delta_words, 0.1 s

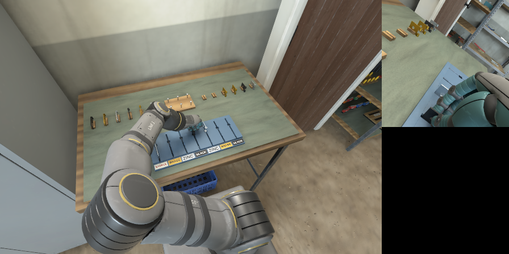R 5 575 439, 4 98 21, 95 -10 30, 0, tips 13 35 104, 20 45 105, 5 46 105. Base. Camera 623, 0 79 61, 100 0 0

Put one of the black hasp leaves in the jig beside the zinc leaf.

R up 3 tipaway 0t500499500i500501500m500501500 B500500500
